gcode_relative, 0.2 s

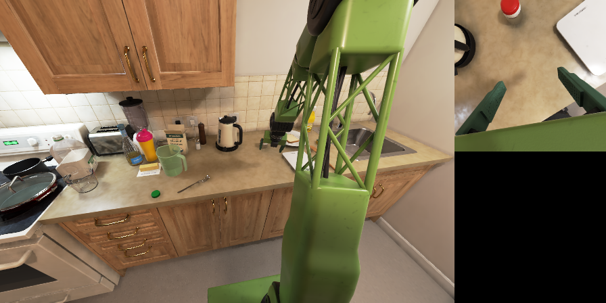R 715 -181 1063, 42 -12 -90, -34 -94 -4, 104. Base. Head -9 35. Camera 27 181 1566, 81 -12 -58, -15 -99 0

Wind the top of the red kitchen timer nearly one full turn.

G91 G1 X45.9 Y-11.6 Z-2.8 A-0.4 B3.0 C2.6 S104.0
